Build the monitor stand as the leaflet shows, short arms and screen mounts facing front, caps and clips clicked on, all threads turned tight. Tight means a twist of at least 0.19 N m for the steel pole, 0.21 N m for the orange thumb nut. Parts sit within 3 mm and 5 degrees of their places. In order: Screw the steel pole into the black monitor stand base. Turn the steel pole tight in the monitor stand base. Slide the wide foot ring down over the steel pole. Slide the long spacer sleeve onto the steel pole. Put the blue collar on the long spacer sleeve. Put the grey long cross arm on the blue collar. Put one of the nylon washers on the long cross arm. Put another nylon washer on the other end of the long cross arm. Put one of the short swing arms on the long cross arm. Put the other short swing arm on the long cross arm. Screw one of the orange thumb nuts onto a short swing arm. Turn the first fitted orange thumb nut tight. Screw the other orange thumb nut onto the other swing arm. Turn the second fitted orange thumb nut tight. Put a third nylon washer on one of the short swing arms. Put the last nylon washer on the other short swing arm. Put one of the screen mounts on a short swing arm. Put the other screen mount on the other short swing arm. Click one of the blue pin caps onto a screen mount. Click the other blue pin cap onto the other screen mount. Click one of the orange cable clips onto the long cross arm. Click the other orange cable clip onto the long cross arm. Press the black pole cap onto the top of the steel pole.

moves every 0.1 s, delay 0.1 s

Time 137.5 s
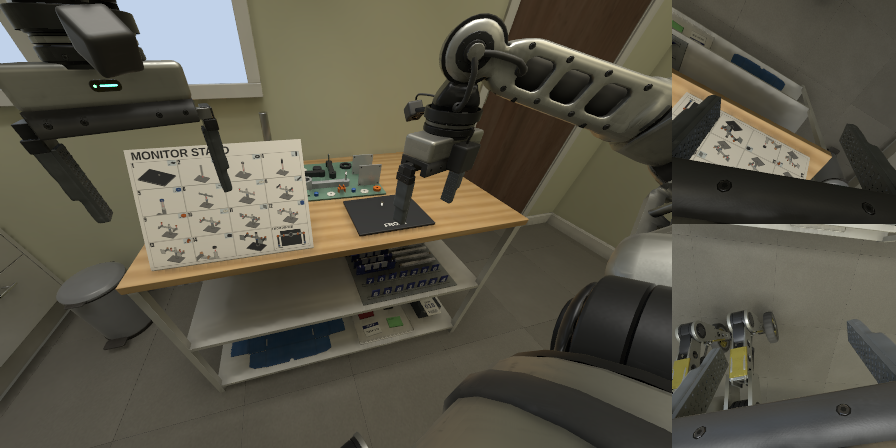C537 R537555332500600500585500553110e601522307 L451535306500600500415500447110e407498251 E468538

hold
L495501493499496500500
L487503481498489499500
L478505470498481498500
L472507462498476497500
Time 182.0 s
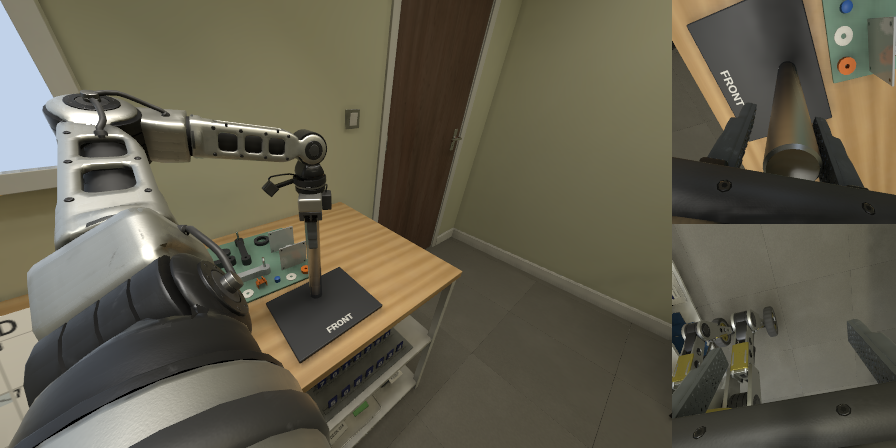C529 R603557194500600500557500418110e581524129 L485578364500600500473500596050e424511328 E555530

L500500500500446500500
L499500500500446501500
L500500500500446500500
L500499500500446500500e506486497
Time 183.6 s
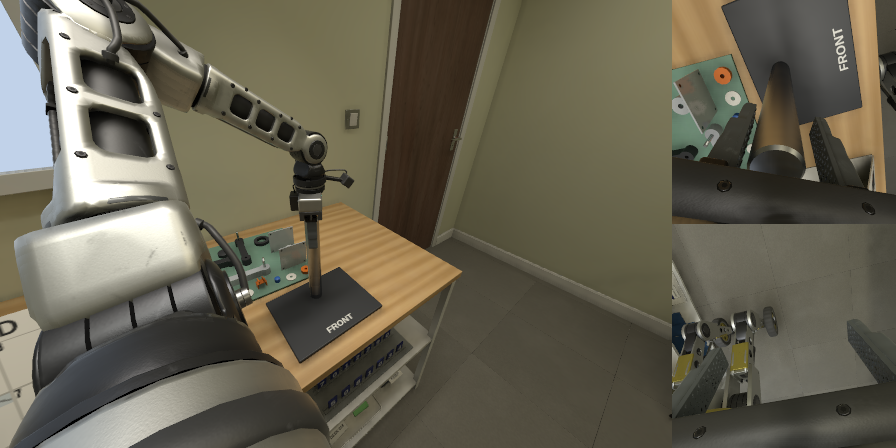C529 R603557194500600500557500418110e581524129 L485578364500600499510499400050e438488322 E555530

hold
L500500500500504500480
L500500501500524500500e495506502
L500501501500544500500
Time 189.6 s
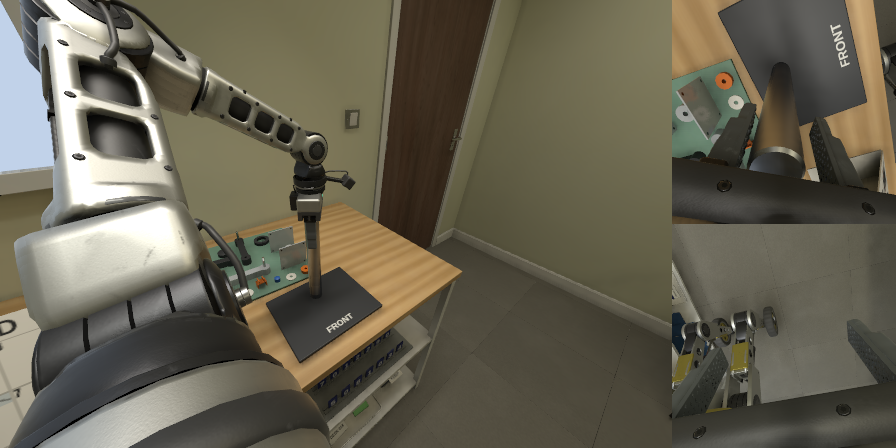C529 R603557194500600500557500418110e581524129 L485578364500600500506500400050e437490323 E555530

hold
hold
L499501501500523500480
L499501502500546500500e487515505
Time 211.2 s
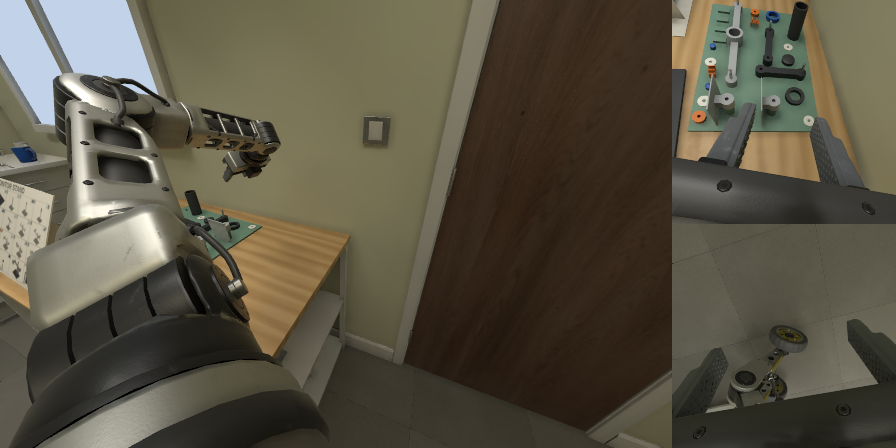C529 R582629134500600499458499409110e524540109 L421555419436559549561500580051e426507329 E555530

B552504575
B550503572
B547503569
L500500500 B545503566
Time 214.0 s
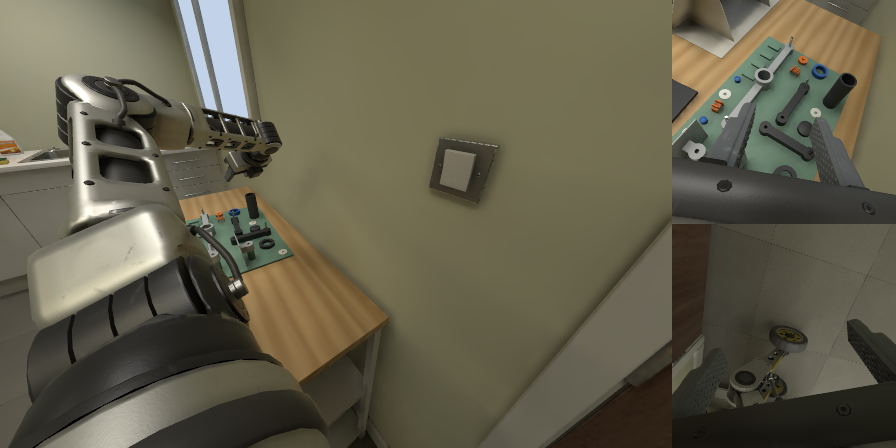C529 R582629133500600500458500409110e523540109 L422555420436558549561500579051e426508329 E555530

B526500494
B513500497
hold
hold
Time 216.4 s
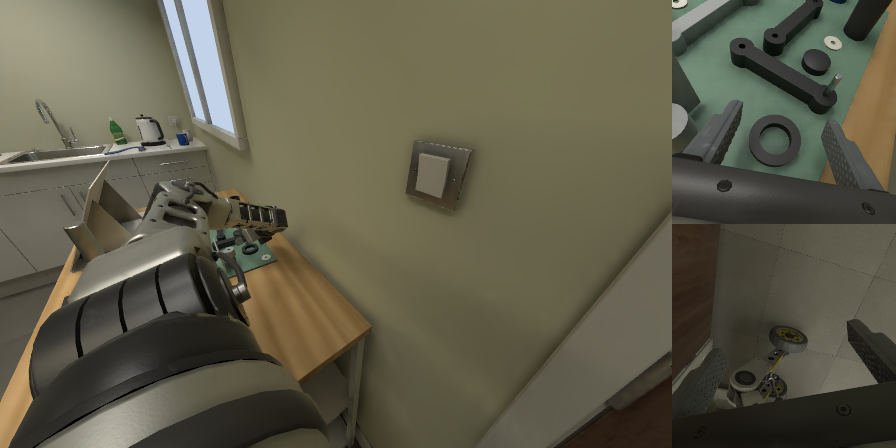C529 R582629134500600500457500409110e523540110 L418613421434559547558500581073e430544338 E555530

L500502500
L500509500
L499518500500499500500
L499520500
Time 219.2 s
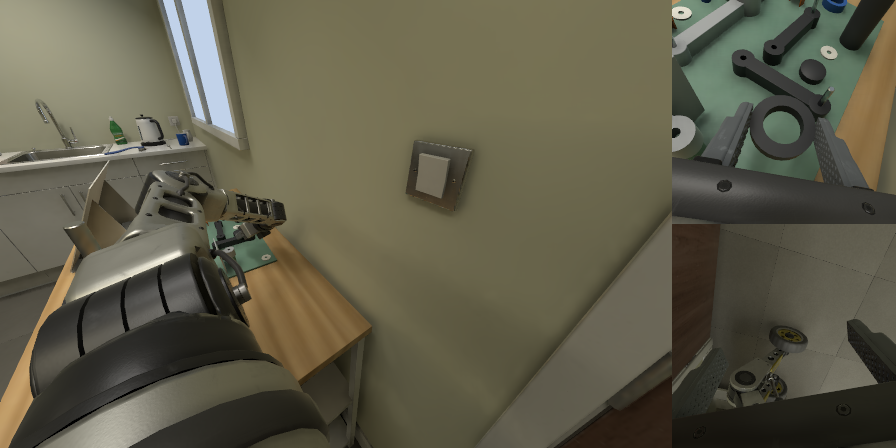C529 R582629134500600500457500409110e523540110 L418603421434559547558500582056e429535338 E555530

L499472500
L500482500
hold
hold
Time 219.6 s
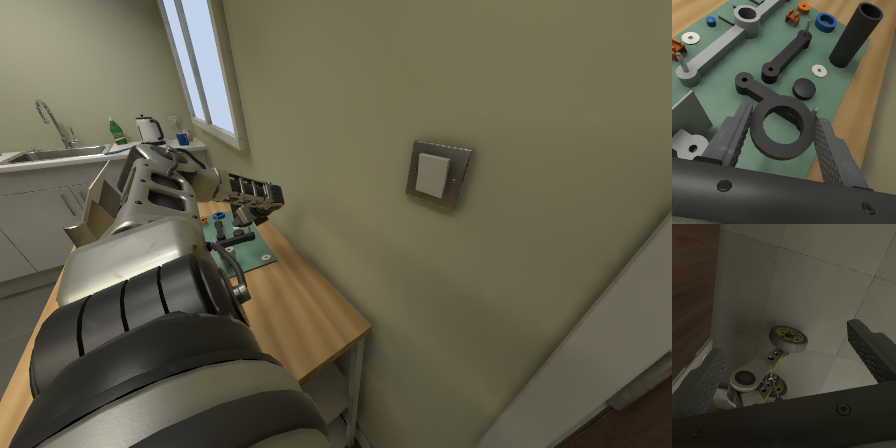C529 R582629134500600500457500409110e523540110 L418595421434559546558500582056e428529337 E555530

hold
hold
B499500500
B491500501
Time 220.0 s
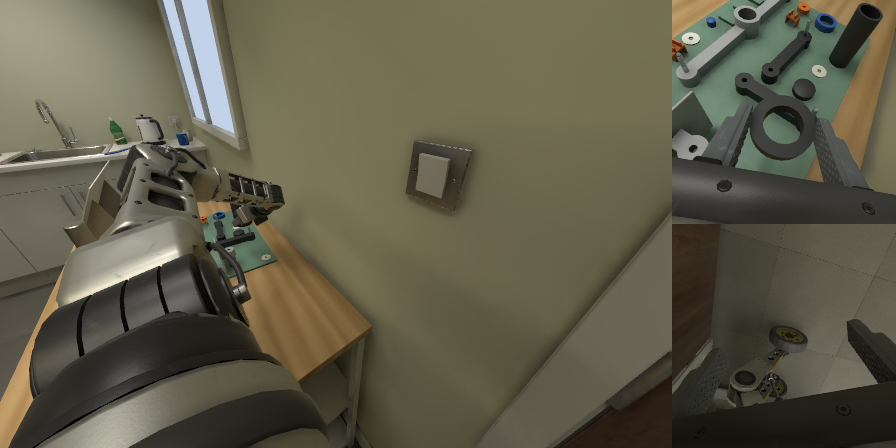C529 R582629134500600500457500409110e523540110 L418595421434559547558500582056e428529337 E555530

B478500504
L498499499 B464500506
B453500508
B445499509
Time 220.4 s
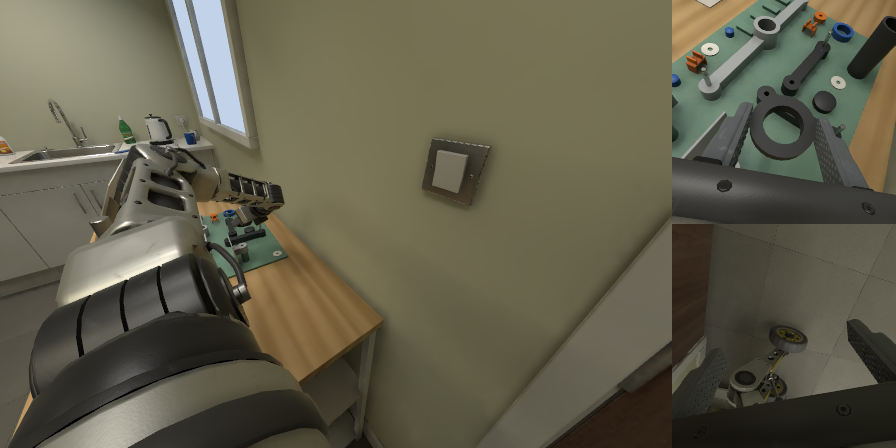C529 R582629134500600500458500409110e523540109 L418595421434559546558500582056e428529337 E555530

B443499509
B445500509
B452500508
B463500506
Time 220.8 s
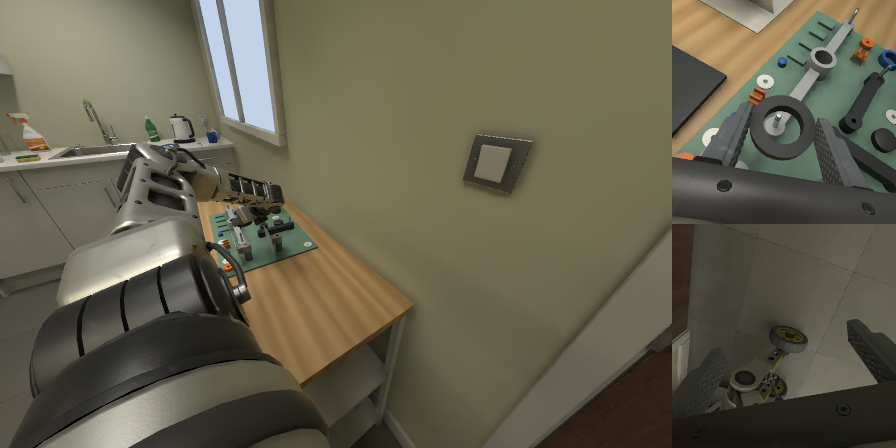C529 R582629134500600500457500409110e525540111 L418595421434559547558500582056e431529339 E555530

B477500504
B490500501
B491500496
B480500490
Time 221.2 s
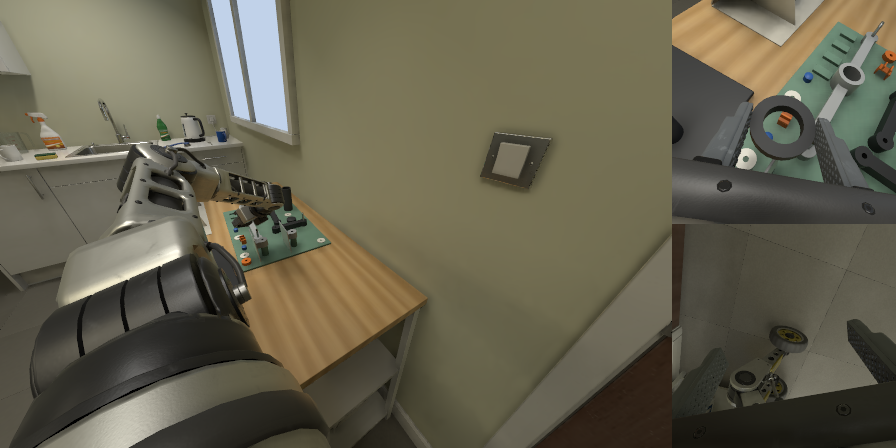C529 R582629133500600500457500410110e523540110 L418595421434559547558500582056e429529337 E555530

B464500483
B452501478
R499500499 L500499500 B445501475
B443501474
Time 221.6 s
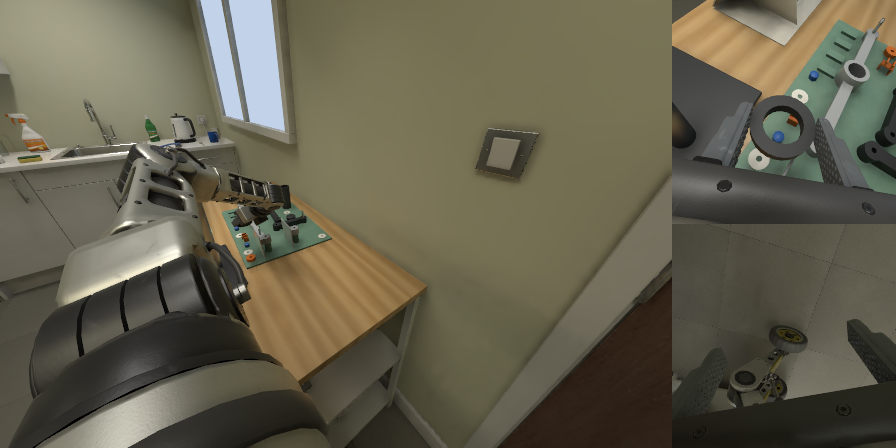C529 R582629134500600500458500409110e526540112 L418595421434559546558500582056e430529338 E555530

B447501475
B456501479
B468501485
B483501492
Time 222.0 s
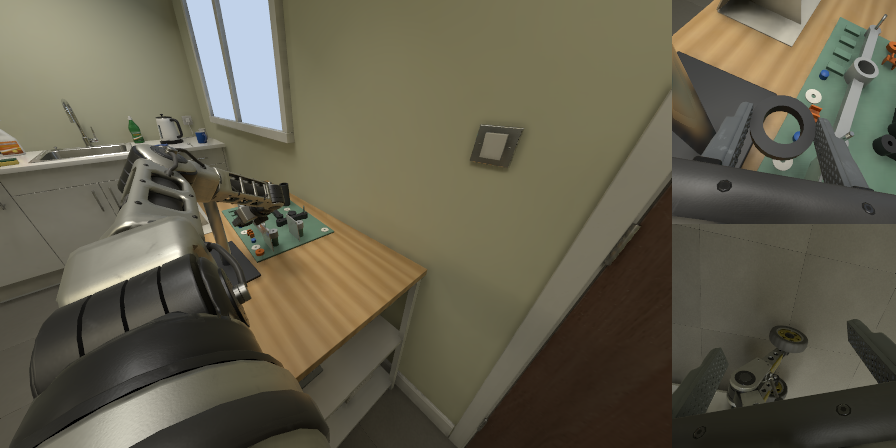C529 R582629134500600500457500410110e523540110 L418594421434559547558500582056e429529337 E555530

R501500501 L500501500
hold
hold
hold
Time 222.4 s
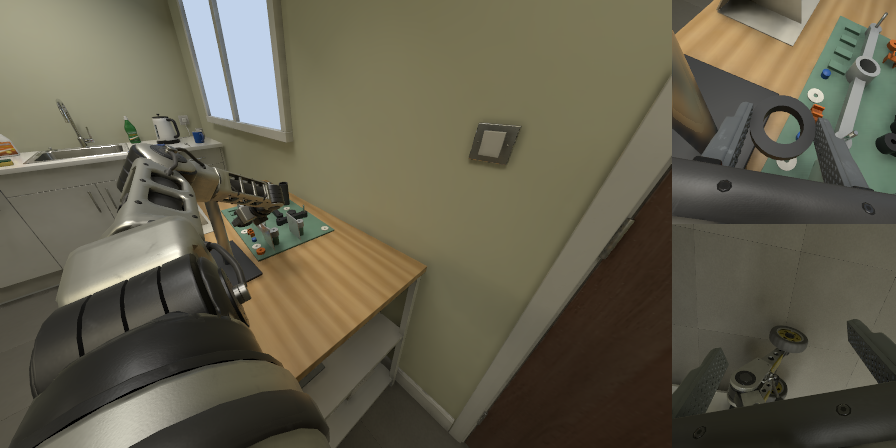C529 R582629134500600500458500409110e522540109 L418595421434559547558500582056e428529337 E555530

hold
hold
L501489500500499500500
L503476501
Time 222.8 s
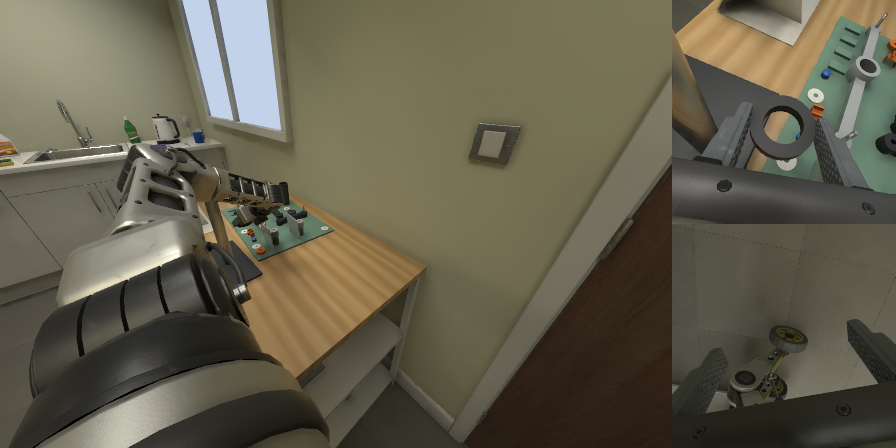C529 R582629134500600500457500409110e523540109 L418594421434559546557500582056e428529337 E555530

L504464501500498500500
L504459501500497500500
L505455501500497500500
L505454501500497500500
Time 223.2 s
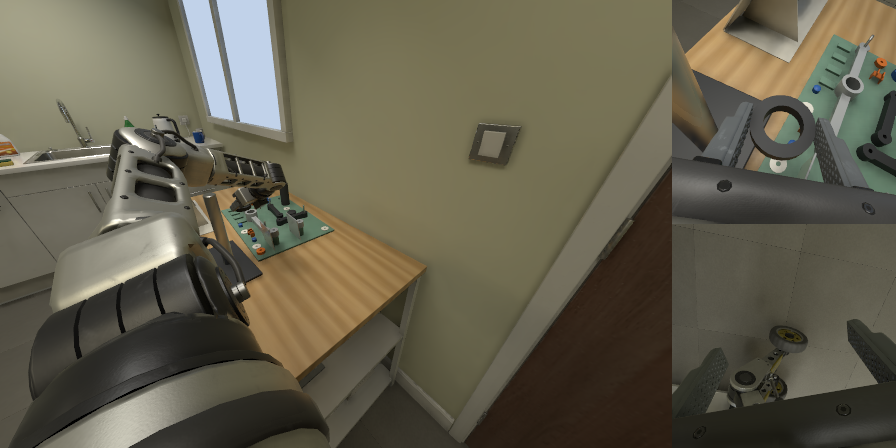C529 R582629134500600500457500409110e523540109 L420575422432559544554500584056e428521335 E555530

L504456501500497500500
L504460501500497500500
L503467501
L502476501500499501500
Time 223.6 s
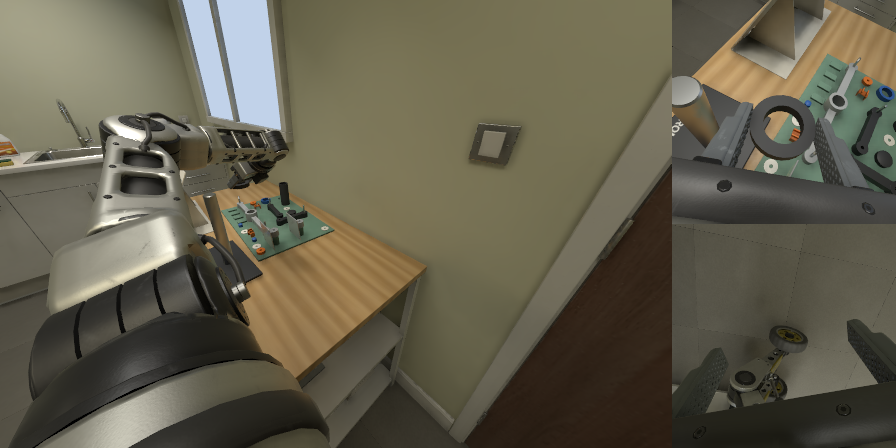C529 R582629134500600500457500409110e523540109 L422558422431559541551500586056e429518335 E555530

L501488501
L500497501
hold
hold
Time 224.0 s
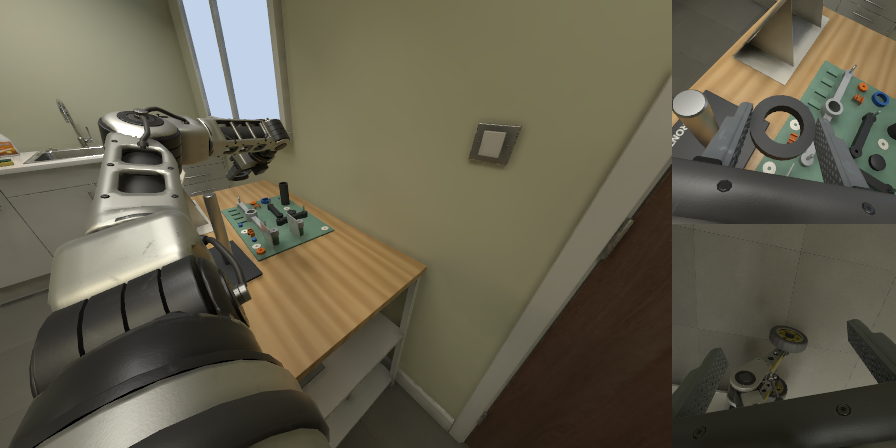C529 R582629134500600500457500409110e523540109 L422554422430559541551500586056e429517335 E555530

hold
hold
L501500500
L502501500
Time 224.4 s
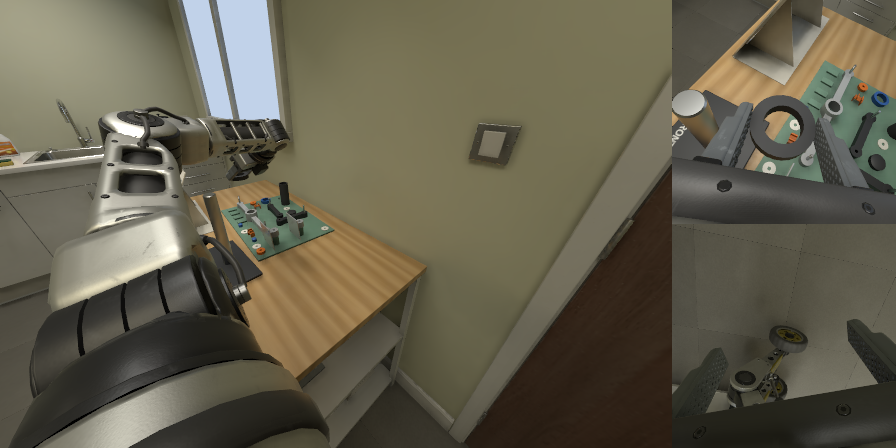C529 R582629134500600500457500409110e523540109 L422555422430559541551500586056e429517335 E555530

L501501501
hold
hold
hold
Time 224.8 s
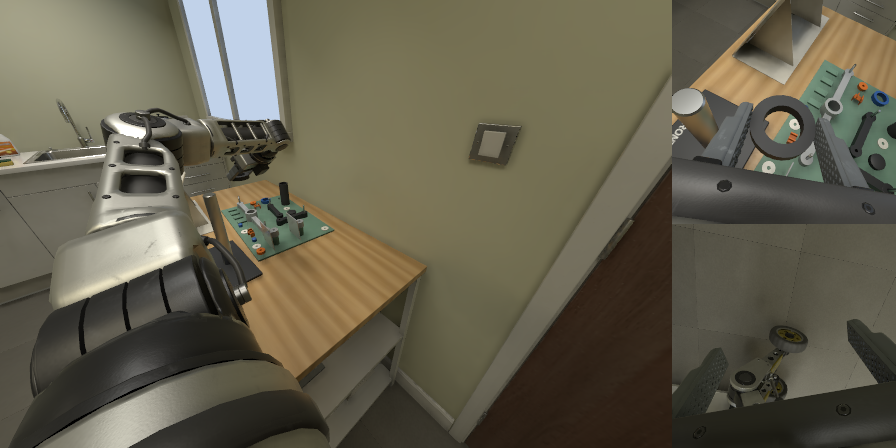C529 R582629134500600500457500409110e523540109 L422555422430559541551500586056e430518335 E555530

L493499491
L485499482
L478500476
L475501473500499499500
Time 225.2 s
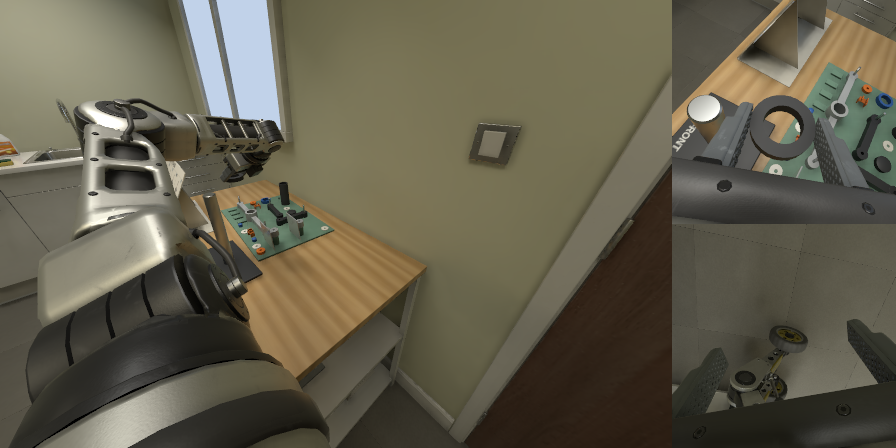C529 R582629134500600500457500409110e523540110 L417555416430558541551500586056e424512329 E555530

L475502471
L476503472
L482506480
L490509488
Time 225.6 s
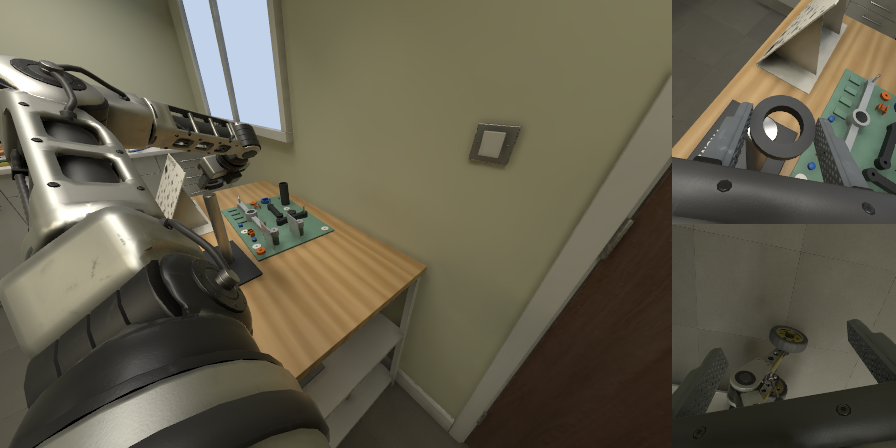C529 R582629134500600500457500409110e523540110 L407556405430559541550499586056e418504319 E555530

L496510495
L498509499
L500508500
L500508500
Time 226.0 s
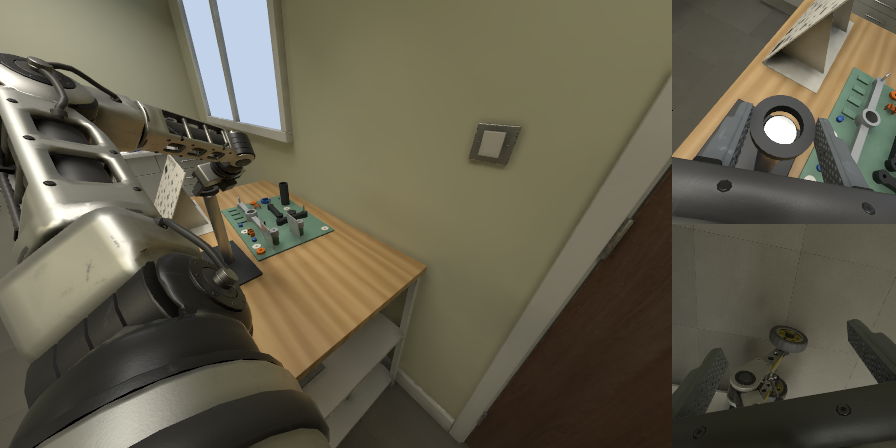C529 R582629134500600500457500409110e523540110 L405560403430559541550500587056e418504318 E555530

L500509500
L500508501
L501505501
L500501500
